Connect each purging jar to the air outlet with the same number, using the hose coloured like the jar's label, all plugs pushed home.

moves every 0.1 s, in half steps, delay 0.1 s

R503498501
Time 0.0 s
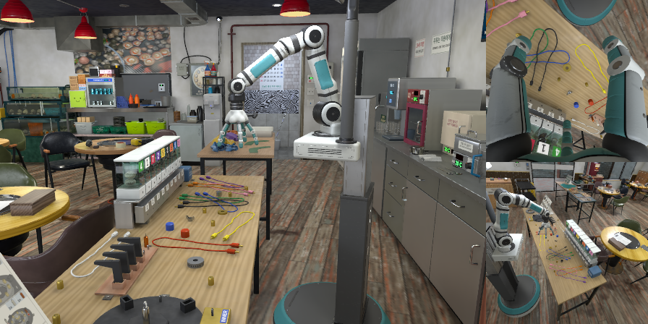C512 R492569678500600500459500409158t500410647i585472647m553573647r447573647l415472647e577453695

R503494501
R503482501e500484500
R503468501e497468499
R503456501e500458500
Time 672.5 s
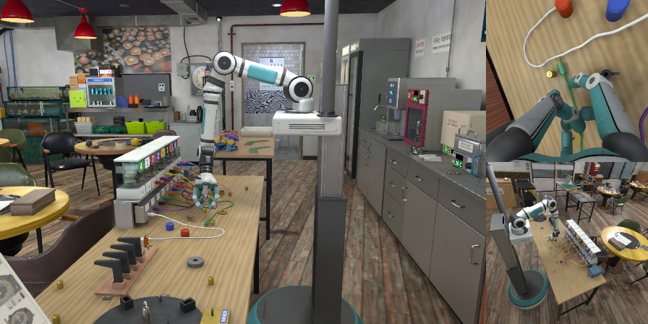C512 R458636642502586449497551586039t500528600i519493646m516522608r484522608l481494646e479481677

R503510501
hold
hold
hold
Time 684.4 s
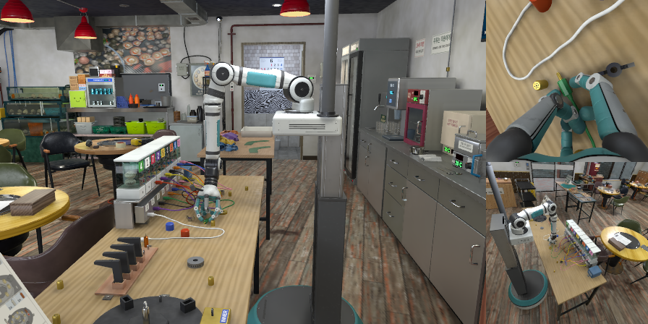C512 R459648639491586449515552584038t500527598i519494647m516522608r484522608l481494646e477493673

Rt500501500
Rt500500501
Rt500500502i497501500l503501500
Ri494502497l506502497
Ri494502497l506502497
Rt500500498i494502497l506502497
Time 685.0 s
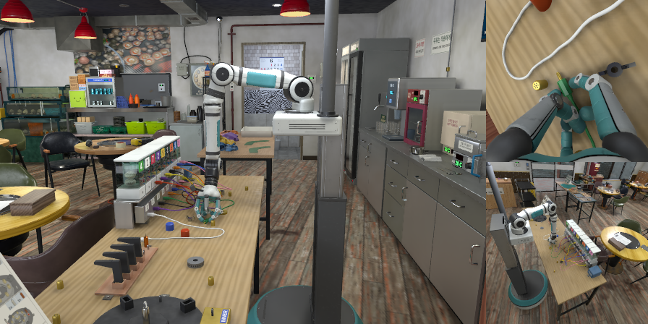C512 R459648639491586449514552584038t500528600i516495645m516522608r484522608l485495645e477493673

Rt500500499i494502497l506502497
Rt500500499i494502497
Rt500500499
Ri495501497
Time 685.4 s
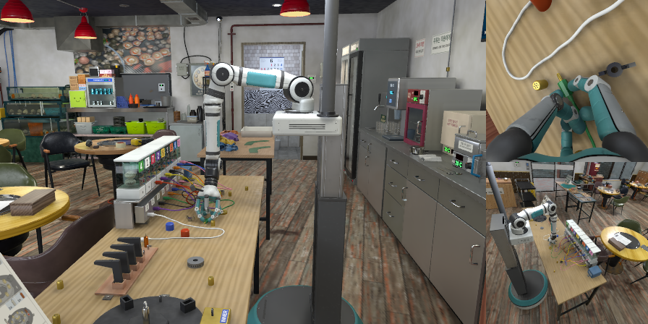C512 R459648639491586449514552584039t500528598i514496644m516522608r484522608l486496644e477493673

R503498501t500500501i495500497l505500497
hold
hold
R503504501t500500501
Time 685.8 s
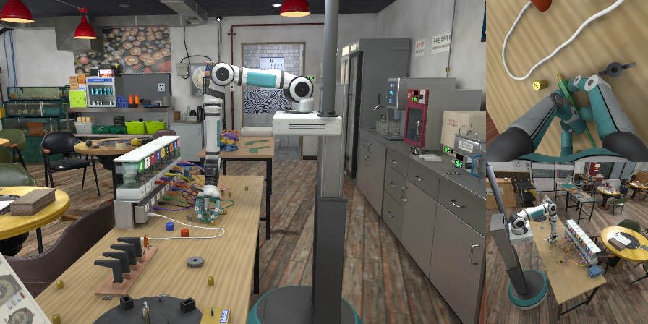C512 R459648639491586449514552584039t500528599i514496644m516522608r484522608l486496644e477493673

R503508501
R503506501
hold
hold
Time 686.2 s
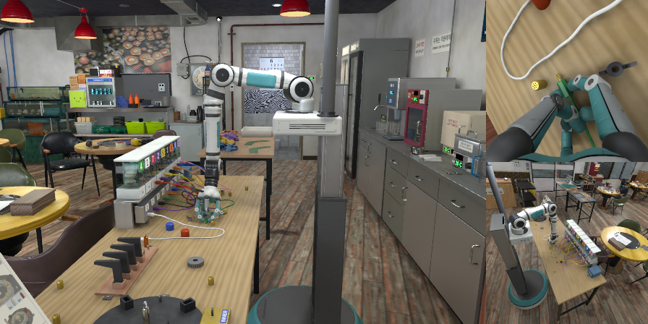C512 R459649639491586449514552584039t500528600i514495644m516522608r484522608l487495644e476494673

Rl504502498
Ri491503499l509503499
Ri485505492l515505491
hold
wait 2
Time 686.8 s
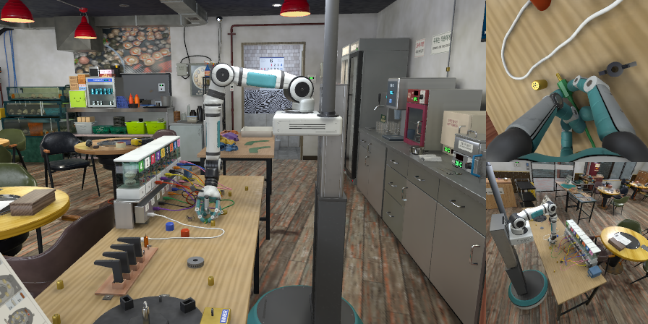C512 R459649639491585449514552584039t500528600i514496645m516522608r484522608l487496644e476494673

Rl515503491
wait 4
R503492501
R503482501
R503482501
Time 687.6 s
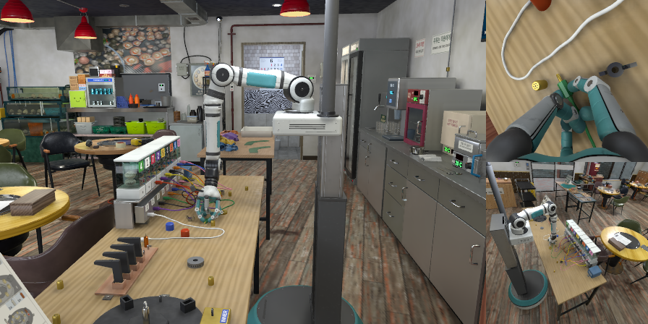C512 R459648639491586449514552584039t500528600i514498644m516522608r484522608l487498644e477492673

hold
hold
hold
hold
R502462508
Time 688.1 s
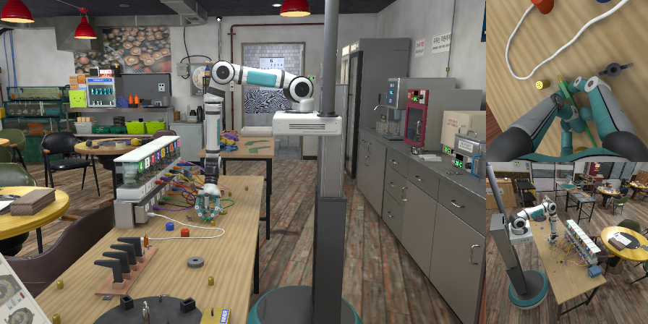C512 R459646639491586449514552584039t500528600i514498644m516522608r484522608l487498644e477491673

R503426516
R506418521500496500500
R509428522499488498500
R508440525499476498500
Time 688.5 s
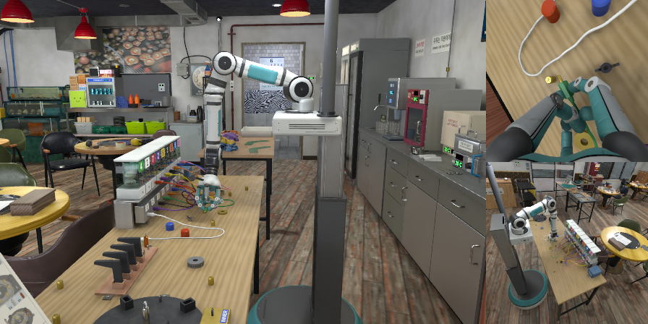C512 R460632642492586449512552585039t500528600i514498644m516522608r484522608l487498644e481476677

R506448527500466500500
R507454529498462501500
R509454529499462498500
R511454530499462498500
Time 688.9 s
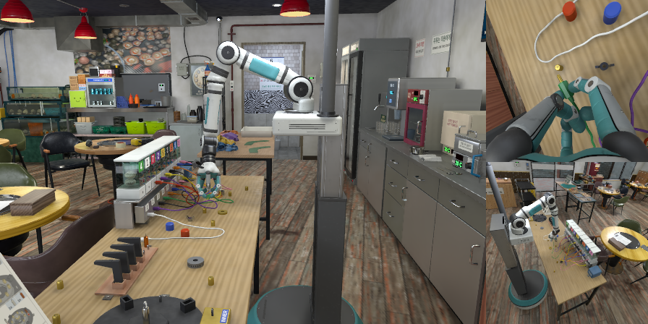C512 R461621648505585448491552585039t500528600i514498644m516522608r484522608l487499644e485468683

R509454531500462500500
R508454531500462500500
R505454530500462500500
R505454530500462500500
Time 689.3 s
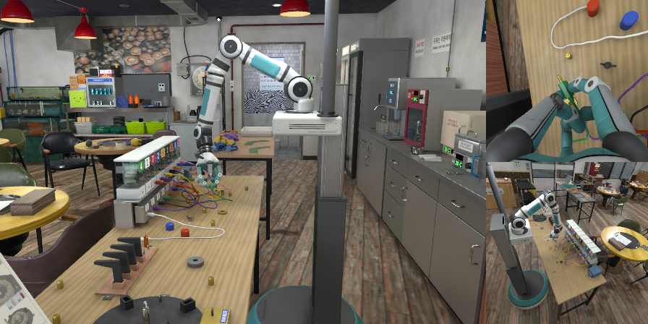C512 R463611654520585452467552579039t500528600i514498644m516522608r484522608l487498644e488462686

R503454530499462498500
R501454529499462498500
R501456529500462500500
R499454530500462500500
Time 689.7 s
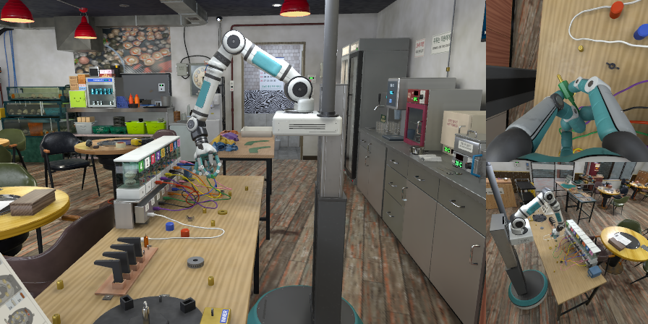C512 R464601661533585459446552566039t500528600i514498644m516522608r484522608l487498644e491457687

R499454530500464500500
R494454529500464500500
R497454530499462498500
R494454529499462498500
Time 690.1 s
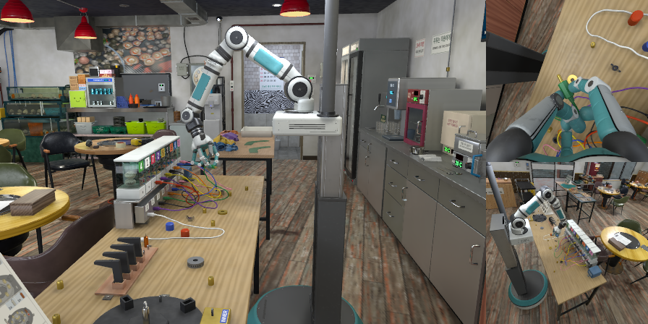C512 R463591668543585470430552549039t500528600i514499644m516522608r484522608l487498644e494453687

R494456529500462500500
R494456529500462500500
R494454529500462500500
R492454530500462500500
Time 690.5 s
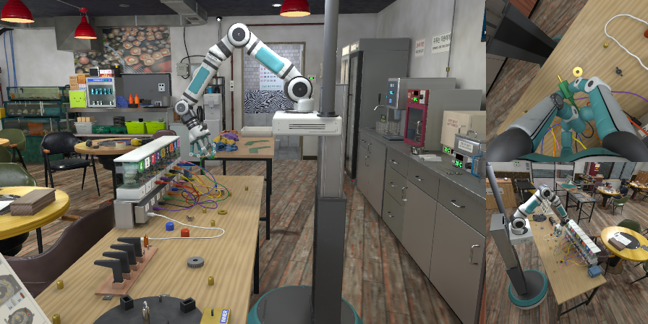C512 R461582674550585483419553526039t500528600i514499644m516522608r484522608l487498644e497450686

R490454530502462499500
R489456526502464499500
R489454524501464502500
R488454523500464506500
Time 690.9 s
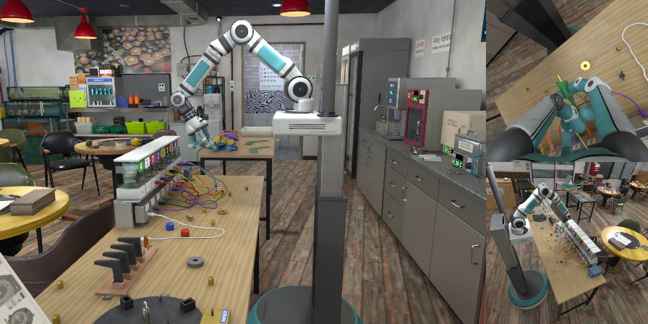C512 R459573680552585496415552506039t500528600i514499644m516522608r484522608l487498644e499448685

R489454518501464510500
R486454515502464514500
R483454514504464513500
R482454510504466511500
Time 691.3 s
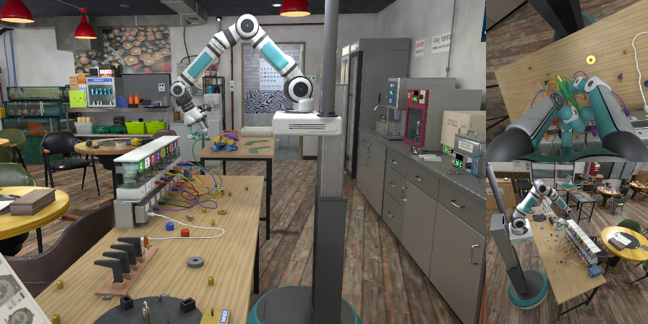C512 R455563684545589510413546482039t500528600i514499644m516522608r484522608l487498644e506442683

R479454506504466511500
R478454503505464511500
R477456499507464510500
R473458494507464508500
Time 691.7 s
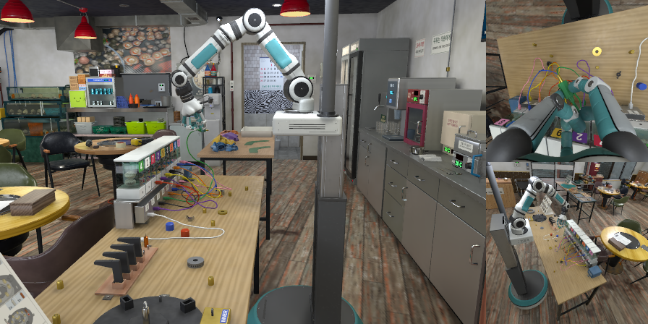C512 R450554686532592524417540461039t500528600i514498644m516522608r484522608l487499643e513437681

R472458490507464508500
R471460488508464506500
R470462484508464504500
R469464480508464504500
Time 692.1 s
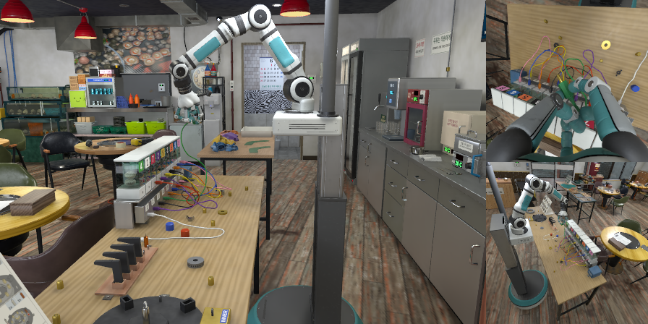C512 R443545684519591536429538441039t500528600i514498644m516522608r484522608l487499643e517434678

R468466478507464502500
R467470475506464500500
R468476472508464500500
R467482468508464498500
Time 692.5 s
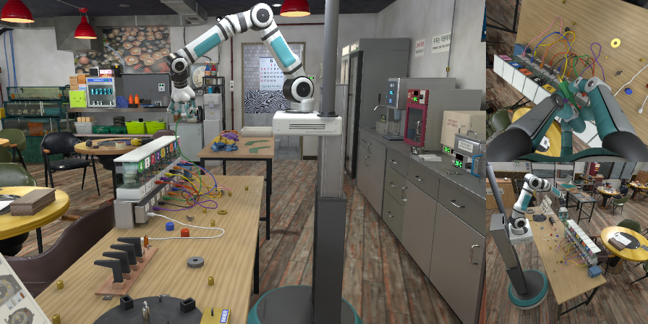C512 R435538678507589544447541426039t500528600i514498644m516522608r484522608l487499643e518434675

R468488466506464494500
R470496465505464490500
R472504463505466490500
R476512463505466490500
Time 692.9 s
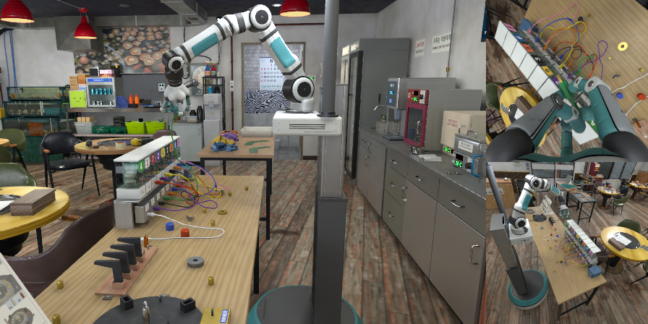C512 R426535670497586550474548416039t500528600i514498644m516522608r484522608l487499643e514438669

R480518462505464488500
R483524465505464488500
R485528465505466488500
R488530468503466489500
